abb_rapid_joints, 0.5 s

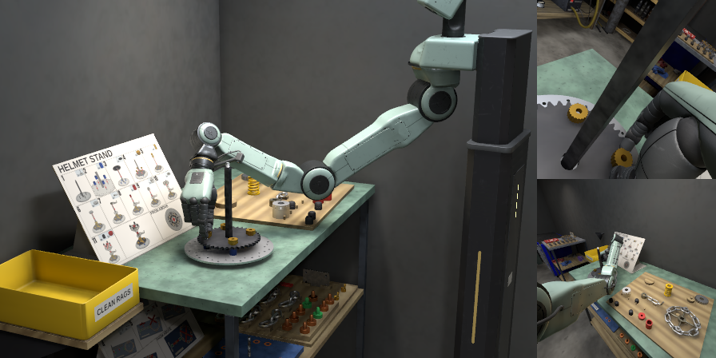R joints -41 52 69 38 -103 -49, 504 542 66, -9 1 -100, -28 96 4, 8, tips 19 38 148, 21 76 149, 8 53 77, -13 50 69. Torso joints 507. Camera -607 2163 763, 48 -84 -27, -87 -49 0
MoveAbsJ [-40.6,51.6,68.9,38.1,-102.8,-49.4], vmax, fine, tool0;
g_MoveTo 7.7;
Set_thumb [19.1,37.7,148.0];
Set_index [21.3,76.1,149.3];
Set_middle [8.4,52.8,76.7];
Set_ring [-13.3,50.2,68.6];
Set_torso [506.6];

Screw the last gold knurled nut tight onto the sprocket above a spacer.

MoveAbsJ [-40.7,49.8,72.5,36.6,-101.3,-44.4], vmax, fine, tool0;
g_MoveTo 9.1;
Set_thumb [19.0,36.7,147.9];
Set_index [21.1,77.6,149.3];
Set_middle [8.4,52.7,76.6];
Set_ring [-13.3,50.2,68.4];
